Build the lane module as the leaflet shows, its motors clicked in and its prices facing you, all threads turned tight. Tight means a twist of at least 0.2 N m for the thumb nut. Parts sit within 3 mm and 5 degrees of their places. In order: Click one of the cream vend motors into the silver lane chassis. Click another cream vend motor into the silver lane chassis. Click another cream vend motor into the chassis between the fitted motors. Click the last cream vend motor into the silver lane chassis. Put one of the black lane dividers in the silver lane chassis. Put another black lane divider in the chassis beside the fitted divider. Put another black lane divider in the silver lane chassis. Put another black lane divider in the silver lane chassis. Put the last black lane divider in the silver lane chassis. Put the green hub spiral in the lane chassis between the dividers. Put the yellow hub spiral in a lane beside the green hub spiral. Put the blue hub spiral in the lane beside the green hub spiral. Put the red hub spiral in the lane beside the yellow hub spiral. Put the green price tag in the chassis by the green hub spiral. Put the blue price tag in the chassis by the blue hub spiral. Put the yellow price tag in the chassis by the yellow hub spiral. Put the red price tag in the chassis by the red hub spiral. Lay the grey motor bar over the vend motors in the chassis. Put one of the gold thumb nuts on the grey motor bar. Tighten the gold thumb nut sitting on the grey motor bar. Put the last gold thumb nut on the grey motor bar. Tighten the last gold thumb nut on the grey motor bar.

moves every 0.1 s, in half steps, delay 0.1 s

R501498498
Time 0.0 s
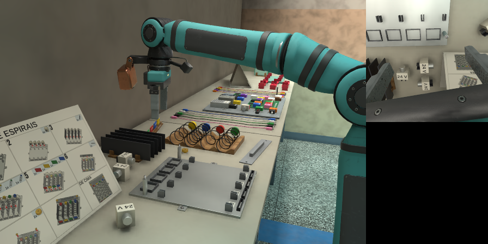C515 R480552491500600500484500401110

R501498498 B499498500
B498493500
B496485500
B493476500
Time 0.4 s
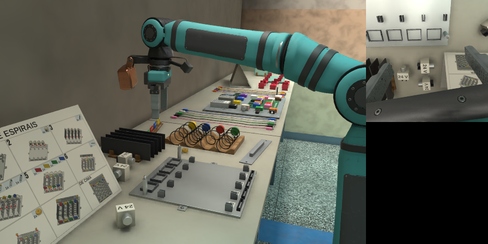C515 R480552492500600500484500401110

B490469500
B488462500
B486455500
B485448500
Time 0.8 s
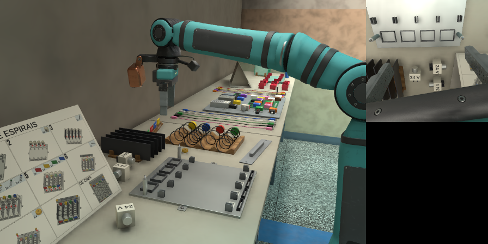C515 R486552505500600500484500401110

B483443500
B481439501
B480435501
B479431500
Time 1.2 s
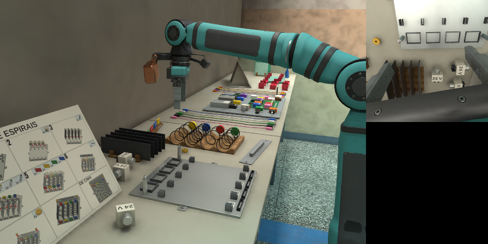C515 R497552527500600500485500401110

R503498499 B478428500
B478426500
B478426500
B478426500
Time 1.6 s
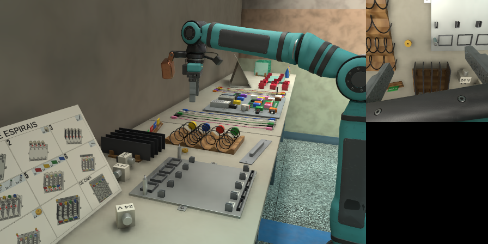C515 R510552554500600500485500401110

B478427500
B478429500
B479432500
B480436501
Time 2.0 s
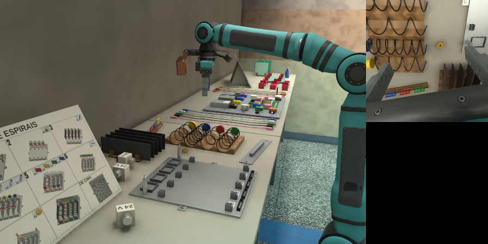C515 R523553582500600500485500401110

B482440501
B483445500
B485450500
B487457500
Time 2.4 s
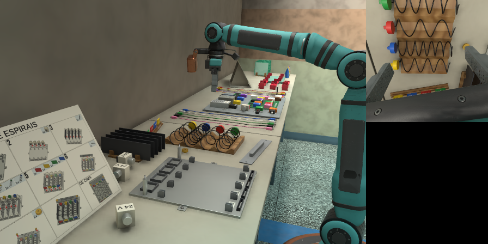C515 R533552601500600500485500401110

B489464500
B491472500
B494479500
B496487500
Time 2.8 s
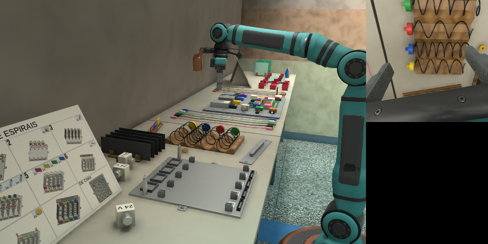C515 R540552617500600500485500401110

hold
hold
hold
hold
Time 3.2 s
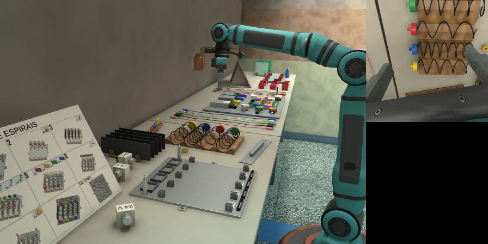C515 R541552618500600500485500401110

R500496496
R482484480500494500500
R462476461500486500500
R435488437500476500500
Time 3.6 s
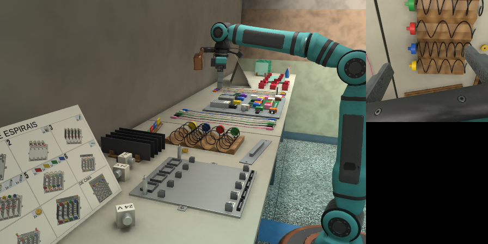C515 R540552618500600500485500401110

R418508421500470500500
R407530410500466500500
R406540408500464500500
R406546408499462502500
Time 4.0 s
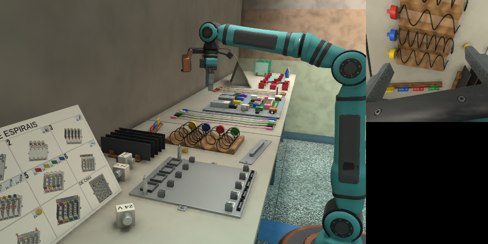C515 R525553604501600500504500400110

R405546409499460502500
R407546410499458502500
R404548411499458502476
R407548410499456502500
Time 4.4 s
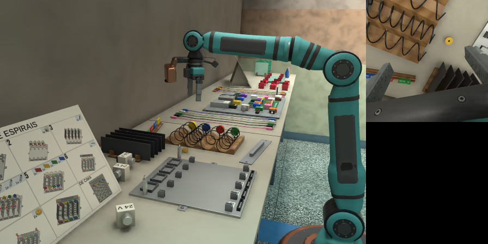C515 R508562589500600500528500404110

R405548409499456502500
R407548410500454500500
R404548411498454499500
R406548412498456499500
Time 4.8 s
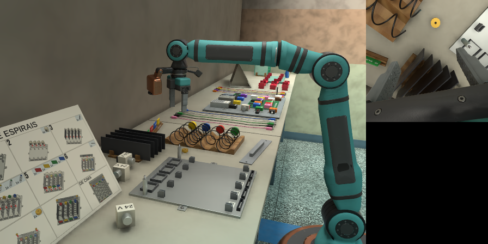C515 R491570574500600501553501415086

R406548412499456502500
R407546410499458502500
R406546412499458502500
R406546412499460502500
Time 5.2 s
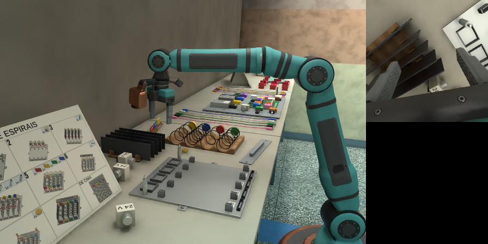C515 R474579559500600501573500432086

R406548412499462502500
R408550413499464502500
R411550416498468499500
R424552428498472499500
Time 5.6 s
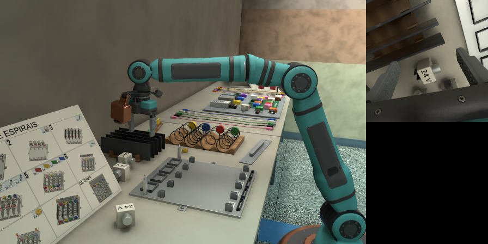C515 R458588544500600501587501450086

R442548446500478500500
R468532467
R488514487499494502500
hold
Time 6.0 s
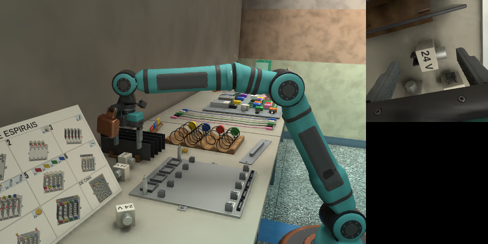C515 R448596535500600501592500461086

hold
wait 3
R502496501
R503494503
hold
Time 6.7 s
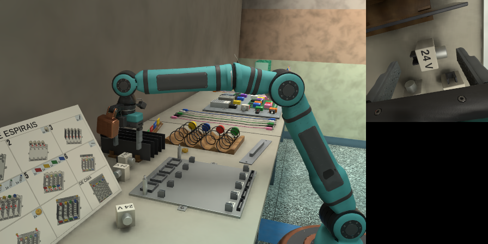C515 R448596535500600500592500462086

hold
hold
hold
R500518489
R497538481
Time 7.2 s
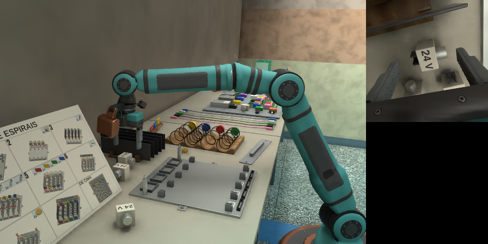C515 R448595535500600500592500462086

R496560479500502500500
R497564486
R500558494
R503546499
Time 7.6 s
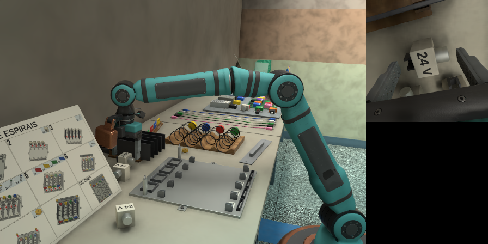C515 R447606532500600500592500461086

R502526501
hold
hold
hold
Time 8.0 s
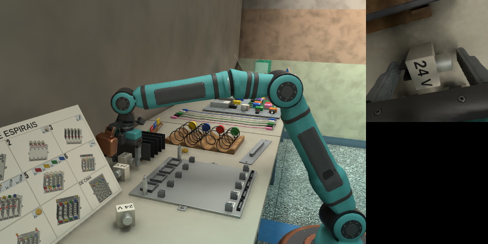C515 R447611532500600500592500461086

R502498501500500500468
hold
hold
hold
R502494501500504500490
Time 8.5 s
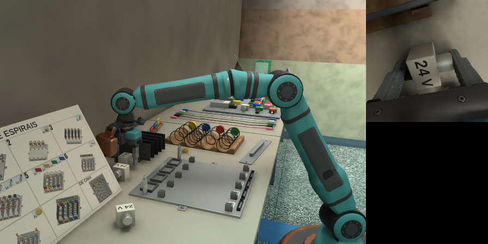C515 R447611532500600500592500461067

R506478500500522500490
R512460498500548500490
R523448496500576500500
R535450493500596500500
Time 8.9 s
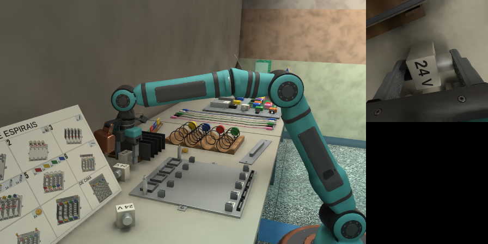C515 R448607532500600500584500446067

R544462492500606500500
R549472490500610500500
R549478490500610500500
R549484490500610500500
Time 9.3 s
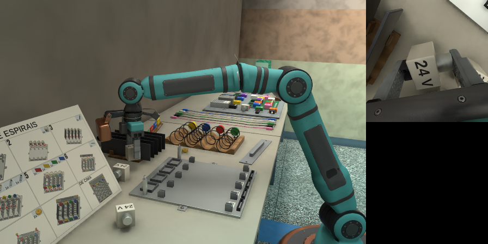C515 R455601530500600500536500407067

R548488489502610501500
R548490489502612501500
R548492489502612501500
R549494490500612500500
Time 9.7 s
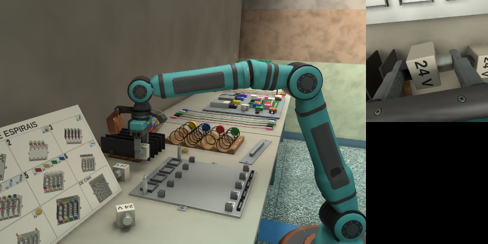C515 R463599528500600500470500405067

R549494490500610500500
R549494490500612500500
R551496491500612500500
R552496489500612500500
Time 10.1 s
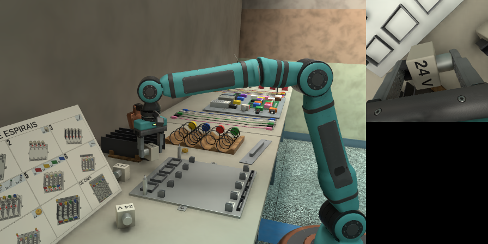C515 R471599526500600500417500444067

R557500488500610500500
R557502487500608500500
R552508489500598500500
R542512491500580500500
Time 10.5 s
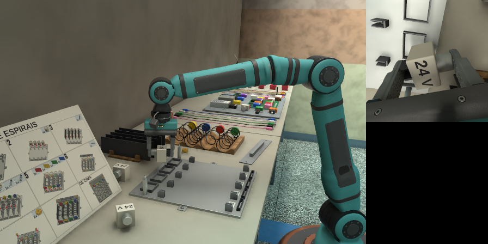C515 R480600524500600500400500507067

R528510496500550500500
hold
R506498500
hold
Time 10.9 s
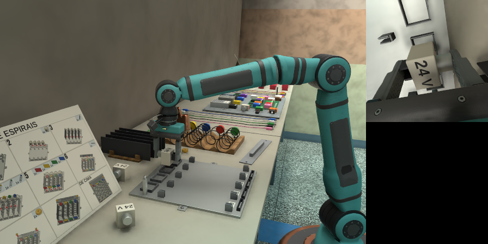C515 R485601523500600500407500536067

R502498501498500499500
hold
hold
R501500498
R502506496
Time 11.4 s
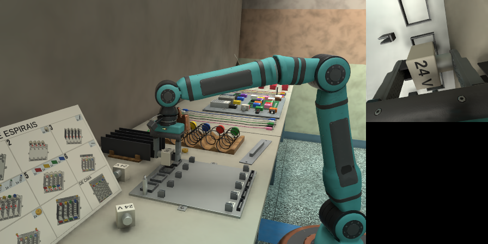C515 R485602523500600500407500536067

R502514496
R501520498
R502522501
R502524501
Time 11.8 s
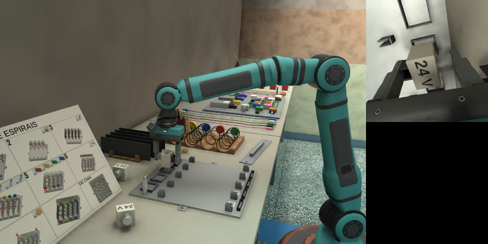C515 R484604522500600500407500536067

R502524501
R502526501
R504530500
R504530500
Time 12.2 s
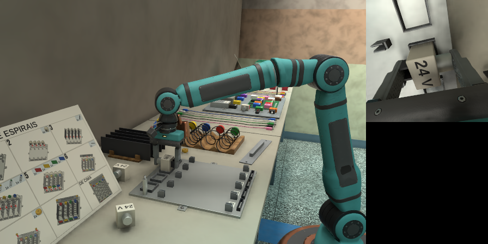C515 R484609522500600500407500536067

R504532500500500500500
R504530500
R504518500
R504506500
R504498500
R504492500
R504490500
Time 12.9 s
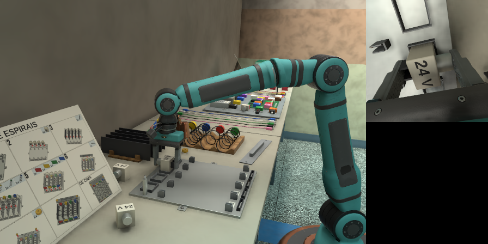C515 R484609522500600500407500536067

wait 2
R504492500500500500510
hold
R504492500
hold
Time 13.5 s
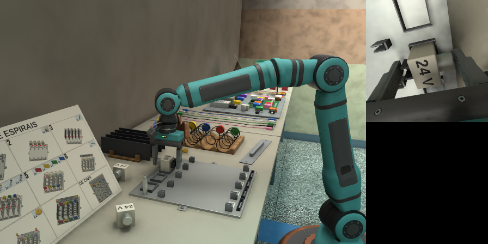C515 R485608522500600500407500536077

R501492503
R502466501
R496438500500496500500
R469422496500474500500
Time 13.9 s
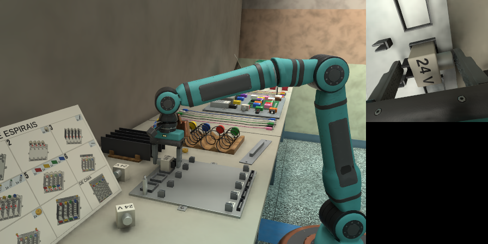C515 R484607522500600500407500536077

R433426494500448500500
R399450489500422500500
R380472488500406500500
R374490485500398500500
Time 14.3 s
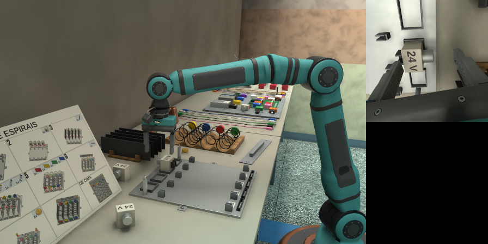C515 R475594521500600500401500512077

R372496485500392500509
R372500485499392502500
R372502487499392502500
R372504487499396502500
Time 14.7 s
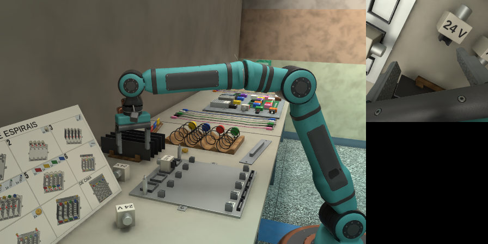C515 R453593519501600500413501451086

R375508488499404502500
R392516489499422502500
R417522492499442502500
R450516495499466502500
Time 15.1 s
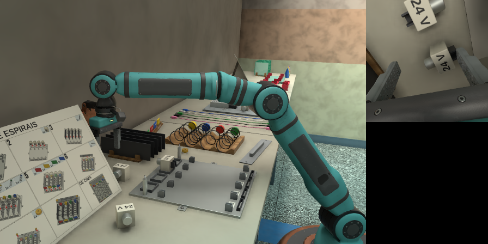C515 R431595516500600500454501411086

R479508498500484500500
hold
hold
hold
